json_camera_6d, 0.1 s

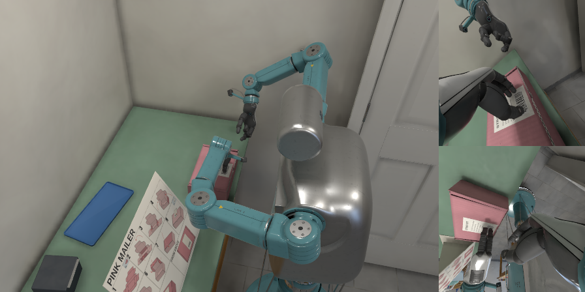R 84 -46 1643, -42 69 -59, 40 73 56, 12, tips 15 27 124, 15 66 125, 7 43 74. L 23 77 1629, -2 73 69, -8 68 -73, 35, tips 15 -22 124, 21 -72 125, 4 -72 125. Base. Camera 2085, 1 -73 -68
{"right": {"position": [0.084, -0.046, 1.643], "rotation": [-0.816, 0.005, 0.578, 0.401, 0.725, 0.559], "gripper": 0.012, "thumb": [0.015, 0.027, 0.124], "index": [0.015, 0.066, 0.125], "middle": [0.007, 0.043, 0.074]}, "left": {"position": [0.023, 0.077, 1.629], "rotation": [0.997, 0.065, -0.045, -0.077, 0.683, -0.727], "gripper": 0.035, "thumb": [0.015, -0.022, 0.124], "index": [0.021, -0.072, 0.125], "middle": [0.004, -0.072, 0.125]}, "base": [0.000, 0.000, 0.000]}

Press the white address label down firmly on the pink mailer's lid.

{"right": {"position": [0.084, -0.045, 1.644], "rotation": [-0.816, 0.006, 0.579, 0.402, 0.725, 0.559], "gripper": 0.013, "thumb": [0.015, 0.027, 0.124], "index": [0.015, 0.067, 0.125], "middle": [0.007, 0.043, 0.074]}, "left": {"position": [0.031, 0.084, 1.633], "rotation": [0.997, 0.064, -0.047, -0.079, 0.682, -0.727], "gripper": 0.035, "thumb": [0.016, -0.022, 0.124], "index": [0.021, -0.072, 0.126], "middle": [0.004, -0.072, 0.125]}, "base": [0.000, 0.000, 0.000]}
